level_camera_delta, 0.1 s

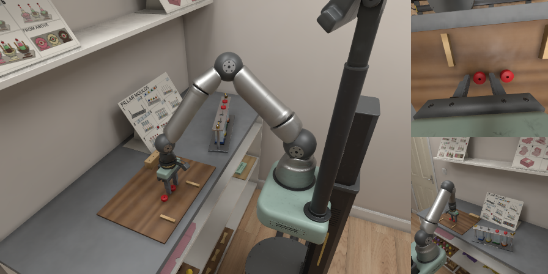R -180 821 835, 0 100 0, -44 0 -90, 45. Camera 1671, -3 57 82, 100 5 0

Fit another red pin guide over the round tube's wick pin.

R500500500500500500456
